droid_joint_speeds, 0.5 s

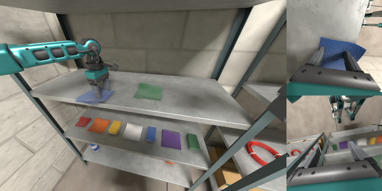R joints 134 55 -84 122 136 -109 77, 259 -200 1145, 0 0 -100, 0 100 0, 94. L joints 108 54 -103 90 -80 92 -61, 490 309 970, 1 0 -100, -100 9 -1, 66. Torso joints 142. Camera 126 18 1234, 81 17 -57, 21 -98 0

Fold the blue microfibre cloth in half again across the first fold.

[0.00, 0.01, 0.00, 0.01, 0.00, 0.00, 0.00, 0.00, 0.08, 0.03, 0.04, 0.06, 0.02, 0.08, 0.22, 0.30, 0.000]
